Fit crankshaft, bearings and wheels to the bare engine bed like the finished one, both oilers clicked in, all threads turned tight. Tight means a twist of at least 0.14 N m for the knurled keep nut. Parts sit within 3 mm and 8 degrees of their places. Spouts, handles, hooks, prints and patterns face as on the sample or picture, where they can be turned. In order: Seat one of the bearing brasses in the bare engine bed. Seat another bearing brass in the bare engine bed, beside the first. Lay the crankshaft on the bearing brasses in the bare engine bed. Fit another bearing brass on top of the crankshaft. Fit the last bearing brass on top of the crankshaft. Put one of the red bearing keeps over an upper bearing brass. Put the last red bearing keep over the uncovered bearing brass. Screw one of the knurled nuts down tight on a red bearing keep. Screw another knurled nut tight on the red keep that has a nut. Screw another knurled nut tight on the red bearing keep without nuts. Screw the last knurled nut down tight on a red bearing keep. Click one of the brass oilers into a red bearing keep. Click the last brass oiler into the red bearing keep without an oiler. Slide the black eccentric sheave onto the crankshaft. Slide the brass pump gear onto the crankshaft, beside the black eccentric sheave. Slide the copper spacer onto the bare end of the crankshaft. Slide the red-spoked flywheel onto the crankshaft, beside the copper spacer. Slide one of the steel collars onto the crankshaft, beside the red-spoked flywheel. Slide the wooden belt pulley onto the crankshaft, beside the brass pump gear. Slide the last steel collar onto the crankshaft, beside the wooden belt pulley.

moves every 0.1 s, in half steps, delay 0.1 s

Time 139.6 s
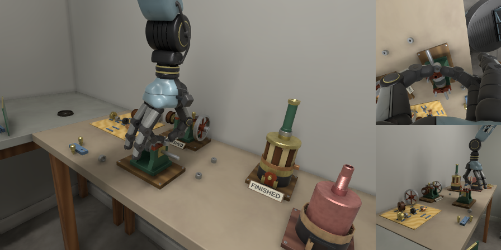C521 R490566384502600499416501445012t500479658i530595676m500514660r470594676e453405325

R493498549500470500500
R496512530502482499500
R497512515502490499500
hold
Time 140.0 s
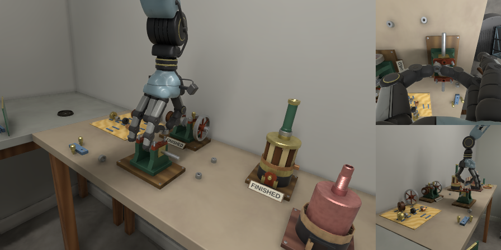C521 R488563397502600499438501422012t500479658i530595676m500514660r470594676e455407328

hold
hold
hold
R500504500504502500500
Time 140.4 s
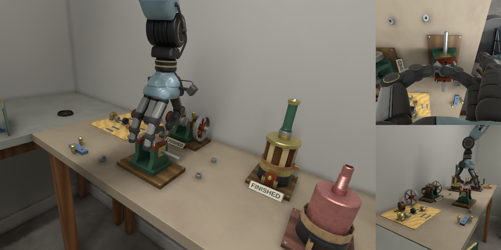C521 R488564398502600500439501421012t500479658i530595676m500514660r470594676e456408328

R500508500506500499500e512504489
R500510500e517506489
R500512500e517508493
R500512500
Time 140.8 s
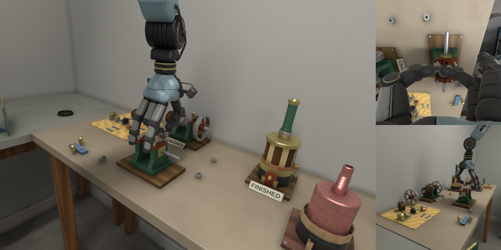C521 R488565398503600502439504421012t500479658i530595676m500514660r470594676e458408327

R500510500
R500510500
R500512500
R500510500
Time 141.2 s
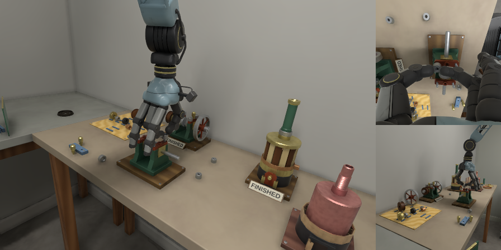C521 R488568398503600502439504421012t500479658i530595676m500514660r470594676e460410327

R500506500
R500506500
R500506500
R500500500
